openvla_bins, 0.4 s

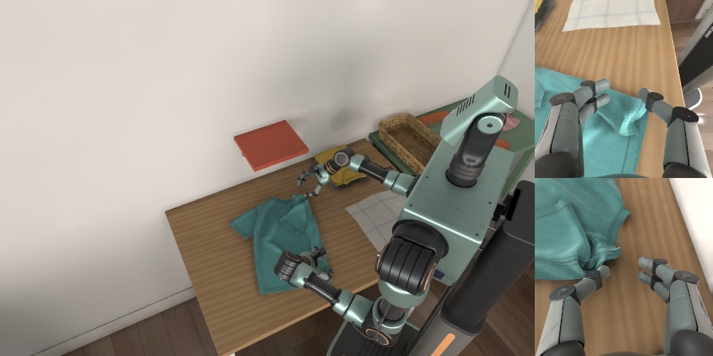R 155 45 1655, -63 54 56, -28 -83 49, 40, tips 0 -29 146, 12 28 147, -12 28 146. L 209 304 1385, 63 14 77, 44 75 -49, 39, tips 0 29 145, 12 -27 147, -12 -28 147. Base. Camera 1297, -3 -68 -74

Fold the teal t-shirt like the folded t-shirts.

90 141 118 127 118 116 80 128 128 128 128 128 128 128 128 128 128 128 128 128 128 128 82 128 128 128 128 128 128 128 128 128 117 129 113
